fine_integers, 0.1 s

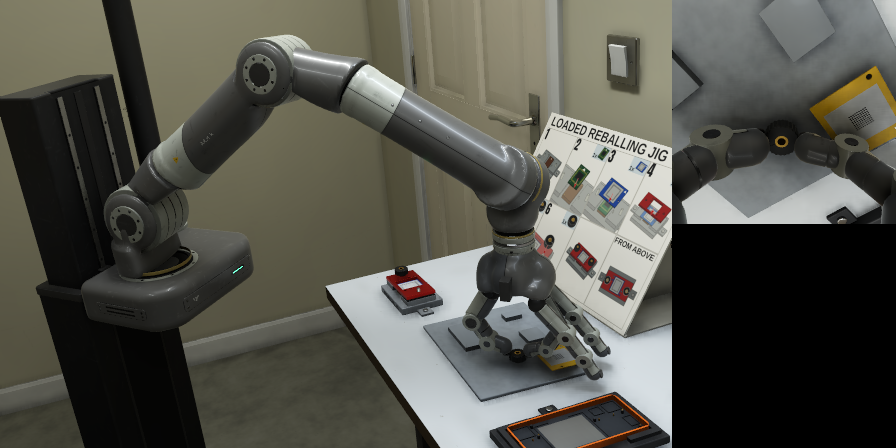R 723 50 24, 0 0 -100, 100 7 0, 16, tips 0 -22 158, 30 116 164, 0 17 160, -30 113 166. Base. Camera 1036 -916 644, -50 79 -35, 86 49 -13
72263,5018,2425,-21440,-22943,-14,1628,0,-2224,15799,3034,11607,16414,0,1734,15998,-3034,11322,16613,0,0,0

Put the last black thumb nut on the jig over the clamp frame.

71967,5111,4310,-20729,-23586,-11,146,0,-2015,15702,3034,11207,16714,0,1388,15924,-3034,11094,16765,-4,1,0
